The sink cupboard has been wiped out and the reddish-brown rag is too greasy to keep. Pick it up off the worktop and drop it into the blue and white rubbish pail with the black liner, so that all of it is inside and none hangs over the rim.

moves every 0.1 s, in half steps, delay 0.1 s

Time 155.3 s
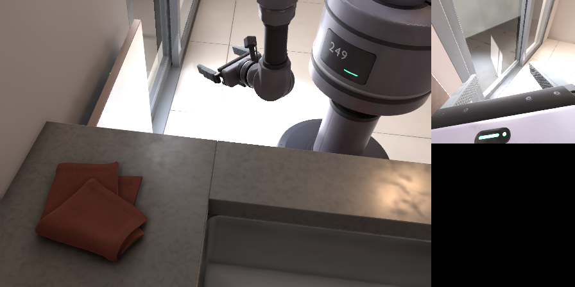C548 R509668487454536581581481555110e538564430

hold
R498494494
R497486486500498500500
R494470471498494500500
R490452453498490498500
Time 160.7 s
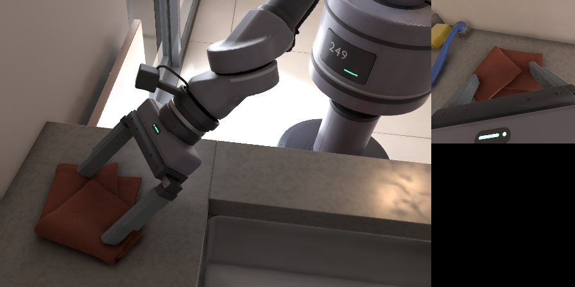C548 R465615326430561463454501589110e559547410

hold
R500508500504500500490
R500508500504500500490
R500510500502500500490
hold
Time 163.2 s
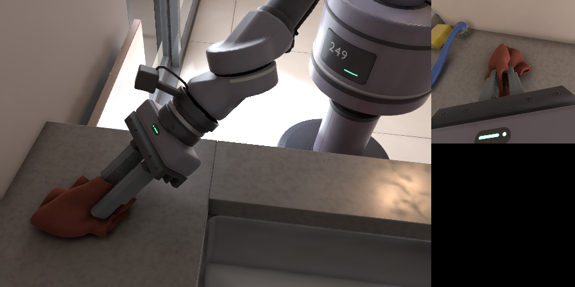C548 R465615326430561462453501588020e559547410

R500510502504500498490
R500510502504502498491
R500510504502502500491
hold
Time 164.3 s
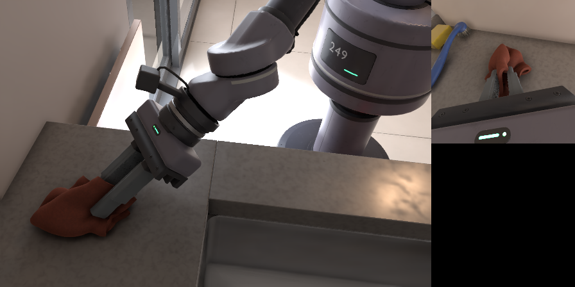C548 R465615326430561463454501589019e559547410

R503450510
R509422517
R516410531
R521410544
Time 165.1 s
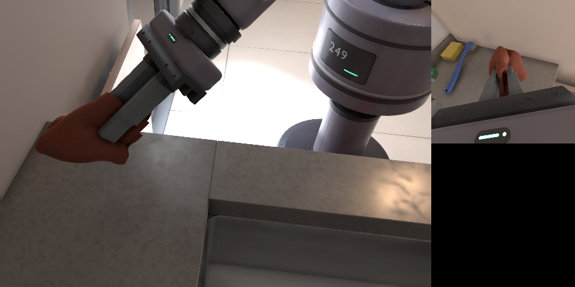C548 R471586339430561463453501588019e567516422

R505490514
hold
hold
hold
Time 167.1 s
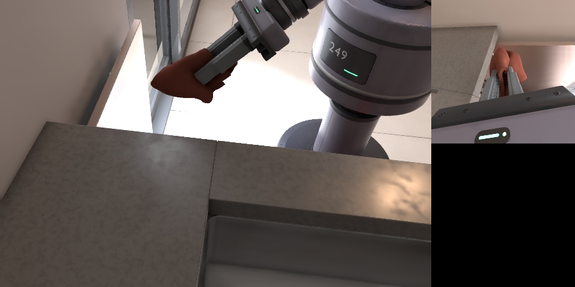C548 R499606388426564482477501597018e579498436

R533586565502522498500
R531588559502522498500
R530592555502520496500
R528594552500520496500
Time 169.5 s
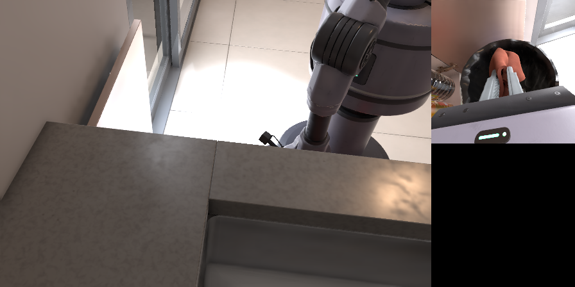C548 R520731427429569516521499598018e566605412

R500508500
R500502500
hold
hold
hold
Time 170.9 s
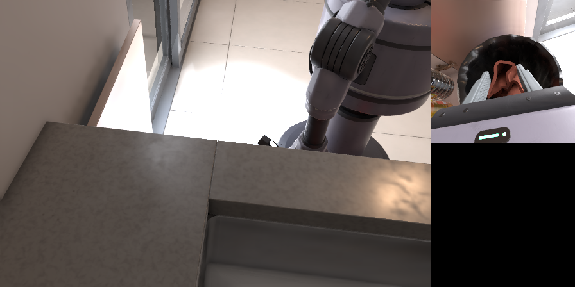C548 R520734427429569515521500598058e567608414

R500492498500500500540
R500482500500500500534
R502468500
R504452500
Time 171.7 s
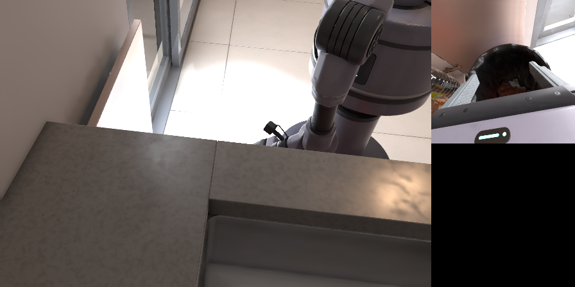C548 R524716426429569515521501598110e566588405

R531436494
R527452494
R518468495
R512482497
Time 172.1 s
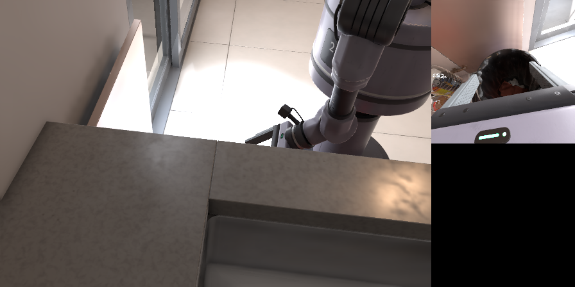C548 R530704425430569515521500598110e570579401

R506492498
hold
hold
hold
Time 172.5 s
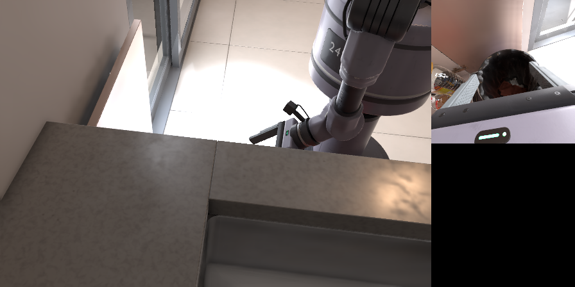C548 R531702424429569515521500598110e572576399

hold
hold
hold
hold
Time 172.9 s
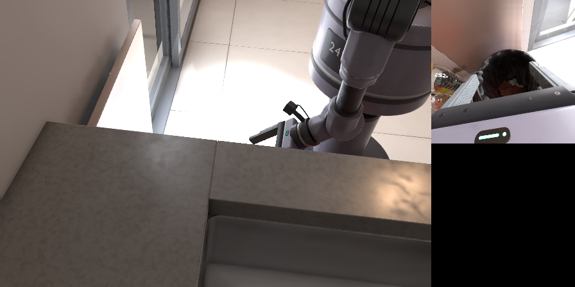C548 R531702424429569515521500598110e572576399

hold
hold
hold
hold
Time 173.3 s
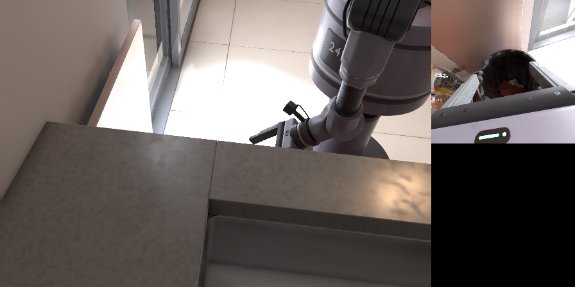C548 R531702424429569515521500598110e572576399

done
